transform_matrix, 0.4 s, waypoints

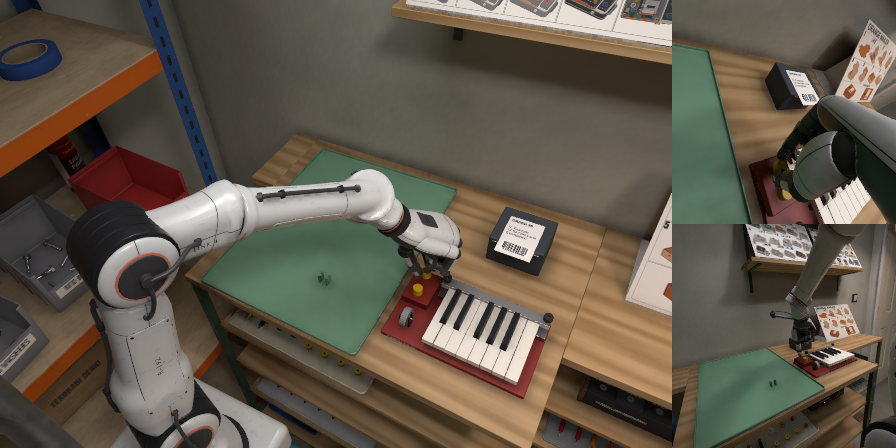R 574 -229 951, -1 2 -100, 66 -75 -2, 3, tips 16 50 176, 23 84 177, 9 64 89, -14 61 79, -31 59 72. Base. Camera -86 -450 1801, 58 38 -71, 47 -88 -9
matrix: 0.755 0.656 -0.005 0.574 0.656 -0.754 0.024 -0.229 0.012 -0.022 -1.000 0.951; gripper: 0.003; thumb: 0.016 0.050 0.176; index: 0.023 0.084 0.177; middle: 0.009 0.064 0.089; ring: -0.014 0.061 0.079; little: -0.031 0.059 0.072
base: 0.000 0.000 0.000

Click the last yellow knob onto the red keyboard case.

matrix: 0.754 0.656 -0.001 0.575 0.656 -0.754 0.036 -0.228 0.023 -0.027 -0.999 0.949; gripper: 0.000; thumb: 0.020 0.068 0.170; index: 0.026 0.066 0.171; middle: 0.009 0.063 0.089; ring: -0.015 0.061 0.079; little: -0.030 0.059 0.072
